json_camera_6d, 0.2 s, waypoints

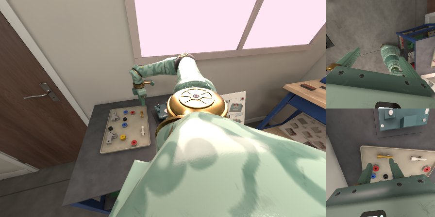R -148 -46 756, 0 74 67, 47 59 -66, 48. L -496 324 -100, -1 74 67, 27 -65 71, 110. Base. Head -74 42. Camera 596, 0 -74 -67
{"right": {"position": [-0.148, -0.046, 0.756], "rotation": [0.882, -0.313, 0.352, 0.471, 0.590, -0.656], "gripper": 0.048}, "left": {"position": [-0.496, 0.324, -0.100], "rotation": [-0.964, -0.184, 0.193, 0.266, -0.648, 0.713], "gripper": 0.110}, "base": [0.000, 0.000, 0.000], "head": [-1.300, 0.739]}

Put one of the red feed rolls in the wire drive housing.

{"right": {"position": [-0.198, -0.036, 0.768], "rotation": [0.869, -0.329, 0.369, 0.494, 0.588, -0.640], "gripper": 0.048}, "left": {"position": [-0.496, 0.324, -0.101], "rotation": [-0.964, -0.184, 0.193, 0.266, -0.649, 0.713], "gripper": 0.110}, "base": [0.000, 0.000, 0.000], "head": [-1.299, 0.739]}
